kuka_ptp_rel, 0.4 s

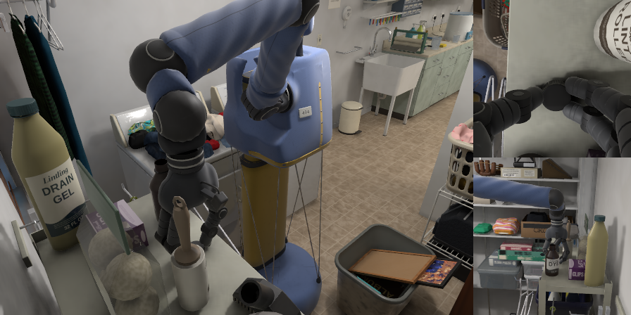R joints 141 18 106 77 67 54 -104, 579 -876 23, 0 0 -100, 8 -100 0, 21, tips 0 -21 175, 15 23 177, -15 23 178. Torso joints 829. Camera 984 -1086 477, -68 53 -51, 63 78 -3

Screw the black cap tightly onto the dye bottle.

PTP_REL {A1 5.09, A2 0.77, A3 1.71, A4 -3.88, A5 1.43, A6 6.83, A7 3.92}
GRIP(6.6)
